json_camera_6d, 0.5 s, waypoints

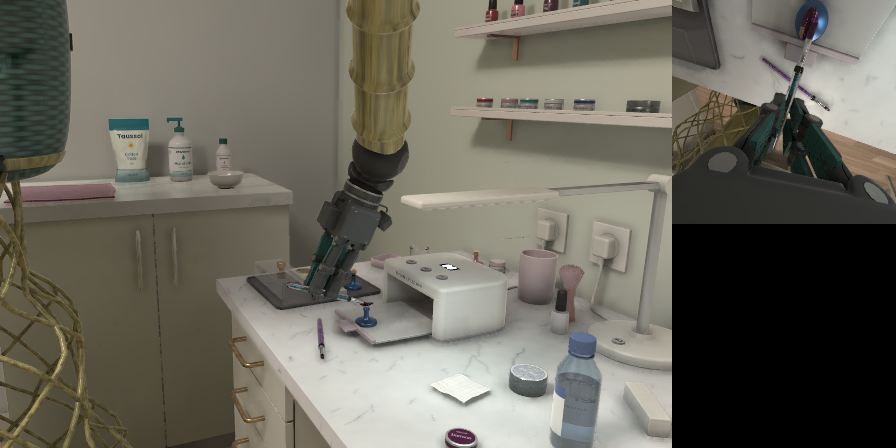R -21 97 930, -38 90 22, 35 36 -86, 9. Camera 394, 1 -98 -22
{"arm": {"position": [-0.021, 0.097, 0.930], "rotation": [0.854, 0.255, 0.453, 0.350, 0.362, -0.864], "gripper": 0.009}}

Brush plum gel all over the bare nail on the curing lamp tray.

{"arm": {"position": [-0.027, 0.097, 0.928], "rotation": [0.852, 0.261, 0.454, 0.350, 0.362, -0.864], "gripper": 0.000}}
